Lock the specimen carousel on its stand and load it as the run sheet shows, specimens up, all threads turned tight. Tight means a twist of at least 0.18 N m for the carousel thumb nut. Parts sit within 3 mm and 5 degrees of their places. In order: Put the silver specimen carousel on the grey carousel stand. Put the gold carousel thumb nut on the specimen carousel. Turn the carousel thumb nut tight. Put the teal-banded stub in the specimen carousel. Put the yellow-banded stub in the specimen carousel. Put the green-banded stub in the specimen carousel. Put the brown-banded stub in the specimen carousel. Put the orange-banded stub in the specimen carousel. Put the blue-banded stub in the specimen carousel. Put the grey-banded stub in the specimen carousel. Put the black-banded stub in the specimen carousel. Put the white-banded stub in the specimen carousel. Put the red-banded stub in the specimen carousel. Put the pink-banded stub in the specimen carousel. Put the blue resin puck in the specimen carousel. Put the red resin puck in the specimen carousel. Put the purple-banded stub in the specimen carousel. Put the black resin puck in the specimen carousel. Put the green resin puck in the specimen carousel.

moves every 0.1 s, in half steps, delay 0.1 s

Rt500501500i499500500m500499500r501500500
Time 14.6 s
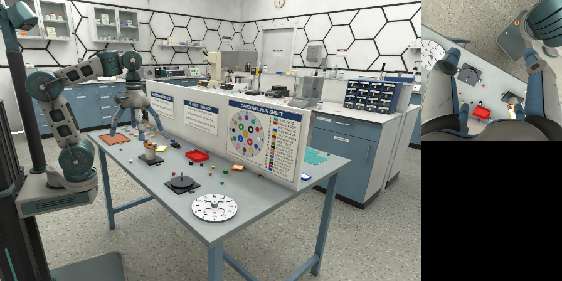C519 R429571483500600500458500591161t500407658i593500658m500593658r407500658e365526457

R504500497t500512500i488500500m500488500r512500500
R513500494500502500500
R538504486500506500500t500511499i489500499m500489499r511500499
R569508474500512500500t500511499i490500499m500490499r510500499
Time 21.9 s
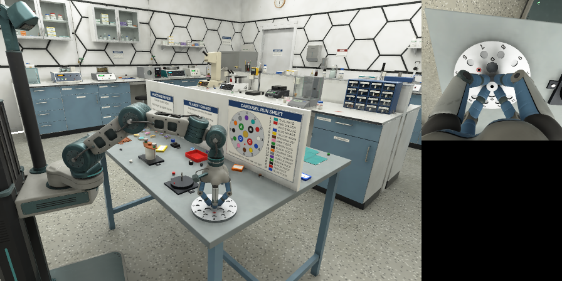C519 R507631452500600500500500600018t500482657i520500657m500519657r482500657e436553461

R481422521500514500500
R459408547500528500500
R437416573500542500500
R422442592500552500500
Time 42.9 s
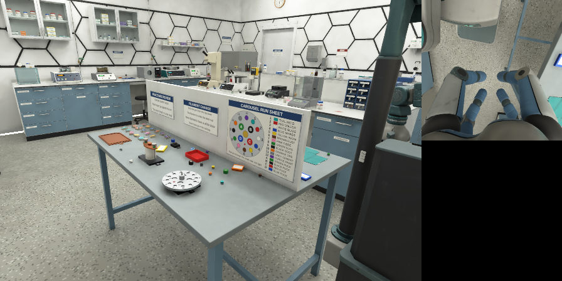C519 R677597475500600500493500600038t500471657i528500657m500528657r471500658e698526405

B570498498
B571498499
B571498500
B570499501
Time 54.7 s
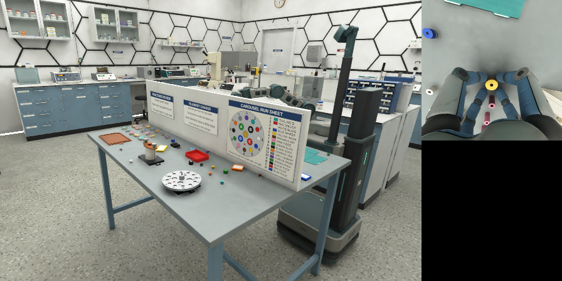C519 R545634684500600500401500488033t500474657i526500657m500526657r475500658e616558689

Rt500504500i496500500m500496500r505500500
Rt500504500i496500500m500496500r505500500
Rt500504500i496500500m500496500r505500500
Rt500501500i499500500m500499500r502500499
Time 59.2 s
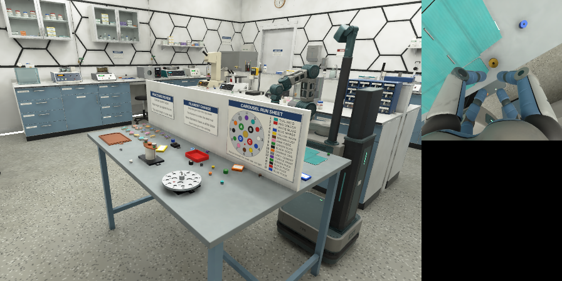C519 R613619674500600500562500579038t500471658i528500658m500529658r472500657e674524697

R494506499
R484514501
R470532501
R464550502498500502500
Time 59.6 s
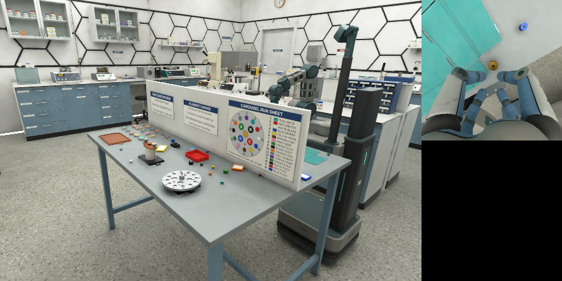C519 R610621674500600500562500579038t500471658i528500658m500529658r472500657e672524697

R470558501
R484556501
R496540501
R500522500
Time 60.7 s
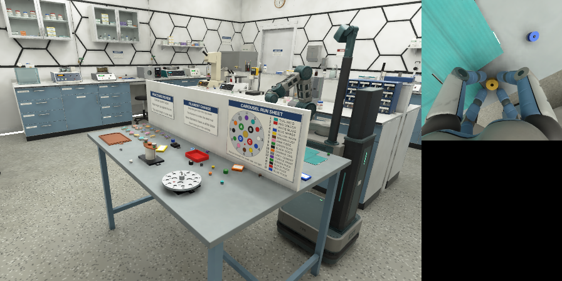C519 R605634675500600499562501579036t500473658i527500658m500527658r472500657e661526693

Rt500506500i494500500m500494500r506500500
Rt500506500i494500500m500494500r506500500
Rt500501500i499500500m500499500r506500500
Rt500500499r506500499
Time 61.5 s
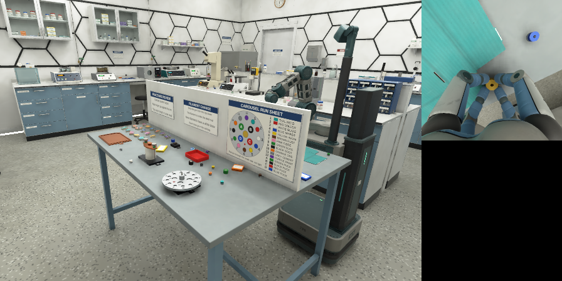C519 R605634674500600499562501579022t500480658i520500658m500521658r480500658e661526693

Ri477500488r521500489
hold
hold
R500494502
R504484501
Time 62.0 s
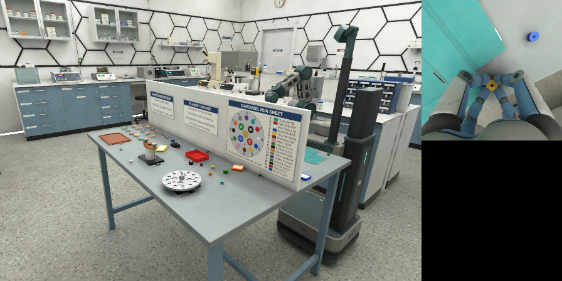C519 R605634675499600499562501579020t500481658i520500658m500520658r480500657e661526693

R521460503500506500500
R543434505500512500500
R573412510500520500500
R593404513502526500500
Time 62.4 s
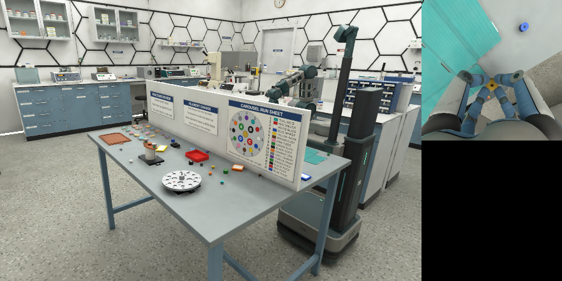C519 R611624675499600499566501575020t500481658i520500658m500520658r480500657e669524696

R591412513502526498500
R577428512500522498500
R548460508499514496500
R525488504
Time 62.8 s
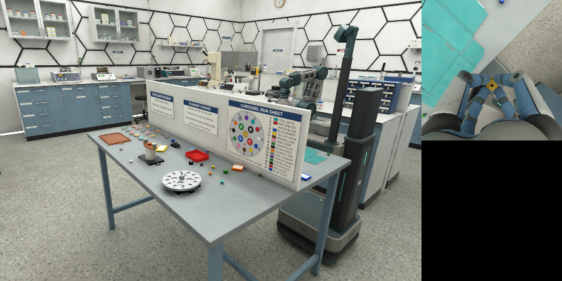C519 R627608678498600500577502563020t500481657i520500658m500520658r480500657e693526706

hold
hold
hold
B499500500
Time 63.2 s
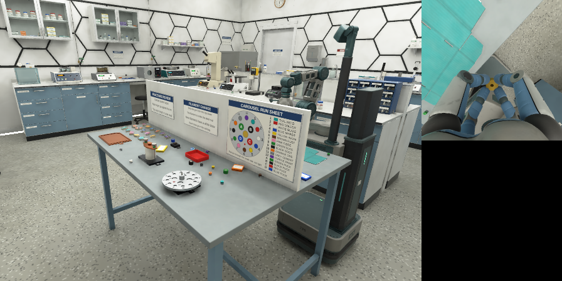C519 R631606678499600500579501562020t500481657i520500658m500520658r480500657e696527707

B492500500
B478500500
B463500500
B452500500
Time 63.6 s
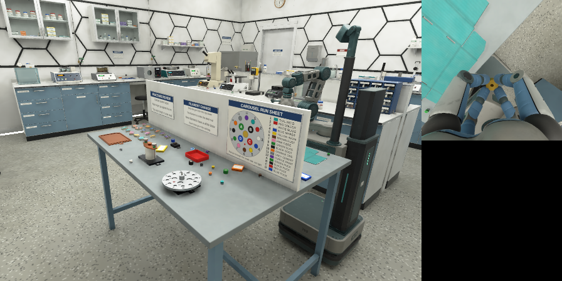C519 R634607673500600500579500562020t500481657i520500658m500520658r480500657e698527703

B446500500
Rm501476488r520500490 B445500500
Rm501476488 B448500501
Rm501476488 B456500501
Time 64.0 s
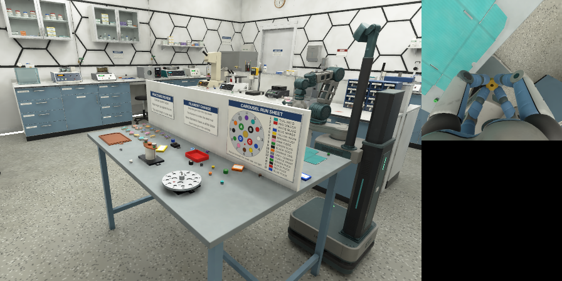C519 R648606657500600500579500562020t500481658i520500658m500520658r480500657e712527686

Ri477500487m501476487 B468500500
R498500502m501476487 B483500500
Rm501476487 B494500498
Rm502476487 B495500493
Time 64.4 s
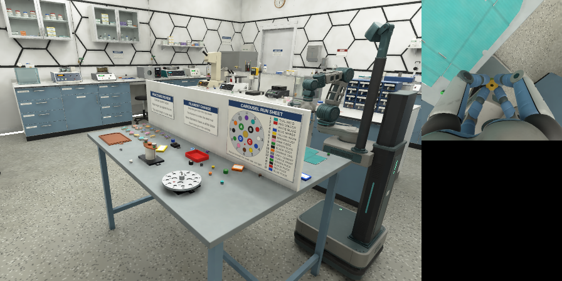C519 R657606645499600500579500562020t500481658i520500658m500520658r480500657e722527675

Rm502476487 B489500486
Rm502476487 B483500479
Rm502476487 B477501472
Rm502476487 B471501465
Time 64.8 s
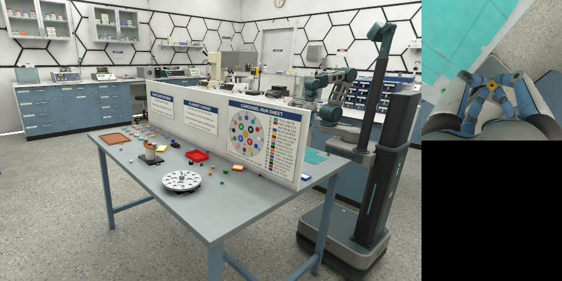C519 R661606646500600500581500558020t500481658i520500658m500520658r480500657e726527672

Rm502476487 B465501461
Rm502476487 B460501456
R500500500m502476487 B456502449
R502500502500502500500m502476487 B452503443
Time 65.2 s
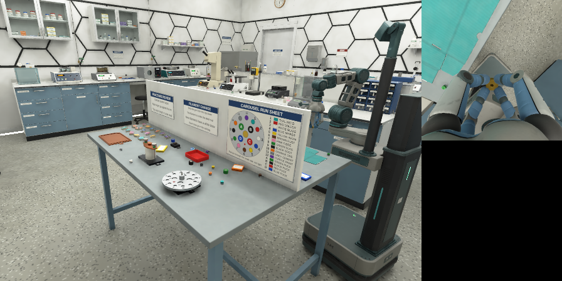C519 R673606643500600500588500547020t500481658i520500658m500520658r480500657e740527662

Rm502476487 B447503439
Rm502476487 B443503436
R500498498m502476487 B439504432
Rm502476487 B436504427
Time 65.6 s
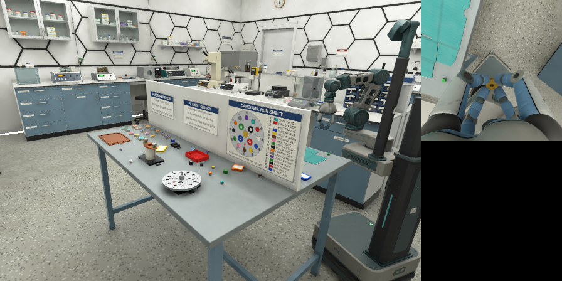C519 R688607639500600500595500531020t500481658i520500658m500520658r480500657e759527644

Rm502476487 B434505425
Rm502476487 B432505423
Rm502476487 B430505421
R500500500m502476486 B428506420
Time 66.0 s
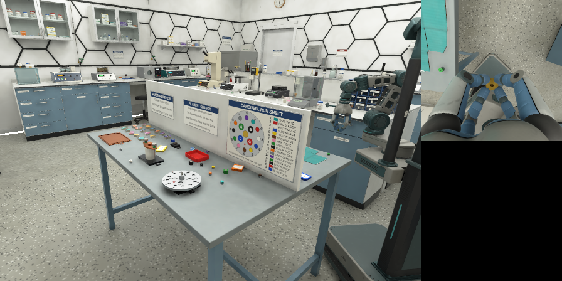C519 R710606626500600500600500505020t500481658i520500658m500520658r480500657e777527616

Rm502476486 B428506417
Rm502476486 B428506418
Rm502476487 B428506420
Rm502476487 B428506420
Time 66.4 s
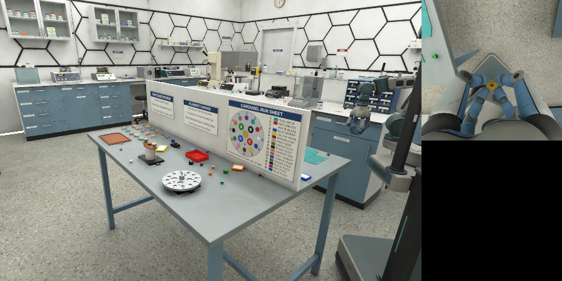C519 R727606608500600500598500479020t500481658i520500658m500520658r480500657e790527582

Rm502476487 B429506421
Rt501515493m502476487 B431506423
Rm502476487 B433505425
Rm502476487 B435505429
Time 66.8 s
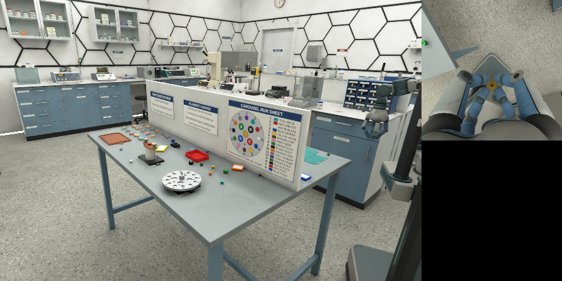C519 R738606587500600500590500456020t500481658i520500658m500520658r480500657e793527546

Rm502476487 B438505431
Rm502476487 B442505434
Rm502476487 B446504440
R498500500m502476487 B450504446
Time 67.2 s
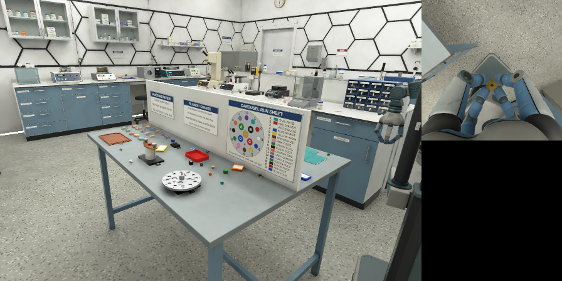C519 R744606568500600500578500437020t500481658i520500658m500520658r480500657e788527515

Rm503476487 B454503450
Rm503476487 B458503456
Rm503476487 B463502463
Rm503476487 B469502469
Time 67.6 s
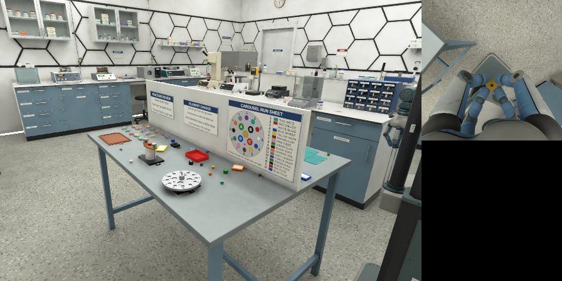C519 R745606552500600500567500426020t500481658i520500658m500520658r480500657e780527492

Rm503476487 B475501476
R500500502t501515493m503476487 B480501483
Rt501515493m503476487 B486501489
Rt501515493m503476487 B492501493
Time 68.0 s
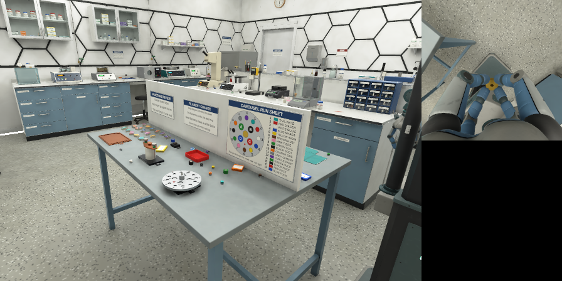C519 R744606545500600500561500421020t500481658i520500658m500520658r480500657e773527480

Rt501515493m503476487 B497501497
Rt501515493m503476487 B496501498
Rt501515493m503476487 B489501498
Rt501515493m503476487 B481501500
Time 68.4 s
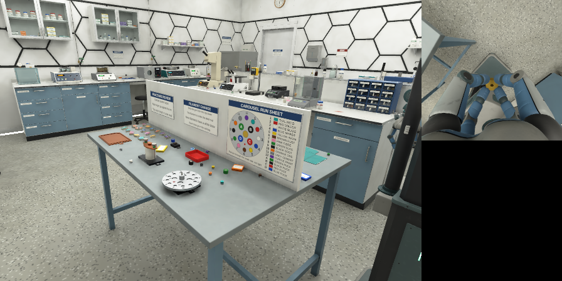C519 R743607543500600500560500420020t500481658i520500658m500520658r480500657e771527478

Rt501515493m503476487 B474500504
Rt501515493m503476487 B468500508
Rt501515493m503476487 B461500508
Rt501515493m503476487 B455499509
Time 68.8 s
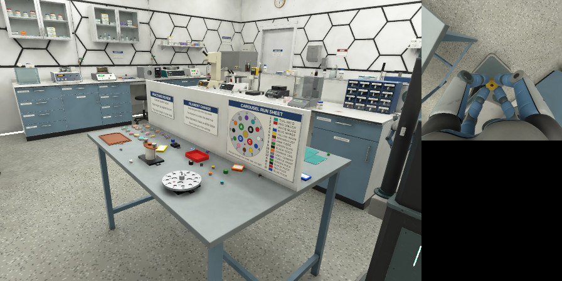C519 R735606535500600500559500419020t500481658i520500658m500520658r480500657e763527471

Rt501515493m503476487 B449499509
Rt501515493m503476487 B444499508
Rt501515493m503476487 B440499506
Rt501515493m503476487 B436498506
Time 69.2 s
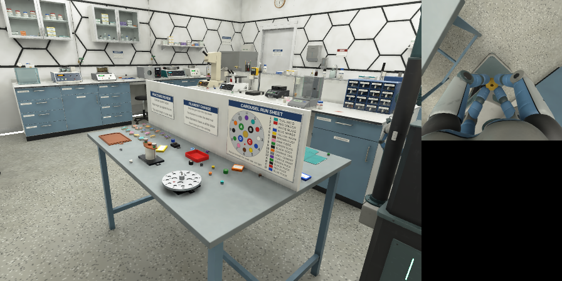C519 R716606521500600500559500420020t500481658i520500658m500520658r480500657e746527457

Rt501515493m503476487 B433498505
Rt501515493m503476487 B431498503
Rt501515493m503476487 B430498501
Rt501515493m503476487 B429498500
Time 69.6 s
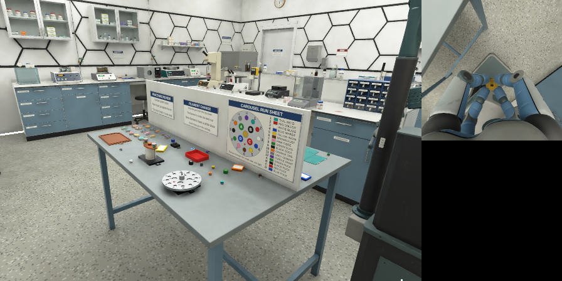C519 R692606502500600500560500420020t500481658i520500658m500520658r480500657e723527440

Rt501515493m503476487 B429499499
Rt501515493m503476487 B430499498
Rt501515493m503476487 B432499498
Rt501515493m503476487 B434499498
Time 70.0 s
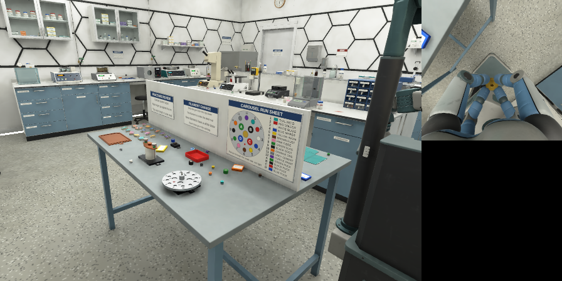C519 R670606485500600500561500420020t500481658i520500658m500520658r480500657e698527420

Rt501515493m503476487 B438499498
Rt501515493m503476487 B442499498
Rt501515493m503476487 B446499497
R500500500t501515493m503476487 B451500497
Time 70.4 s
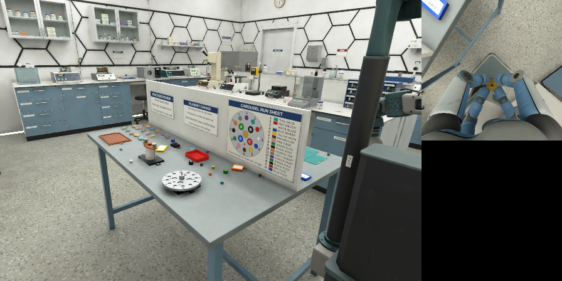C519 R648606468500600500561500420020t500481658i520500658m500520658r480500657e677527403

Rt501515493m503476487 B457500497
Rt501515493m503476487 B464500499
Rt501515493m503476487 B471499500
Rt501515493m503476487 B477499500
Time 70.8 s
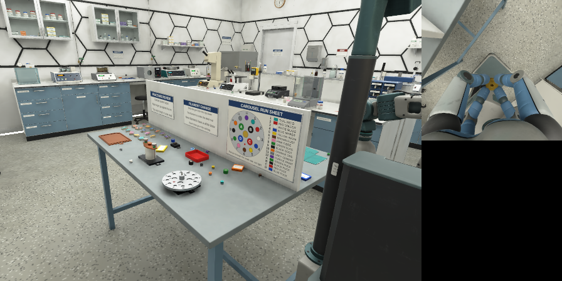C519 R632606454500600500560500420020t500481658i520500658m500520658r480500657e662527390

Rt501515493m503476487 B484500499
Rt501515493m503476487 B492500499
Rt501515493m503476487
Rt501515493m503476487
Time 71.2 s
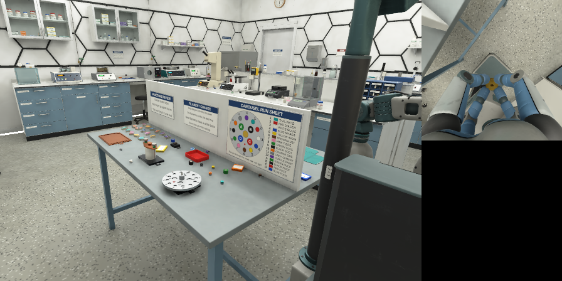C519 R628606451500600500560500420020t500481658i520500658m500520658r480500657e656527385

Rt501515493m503476487r519500490
Rt501515493m503476487
Rt501515493i476500487m503476487
Rt501515493m504476487
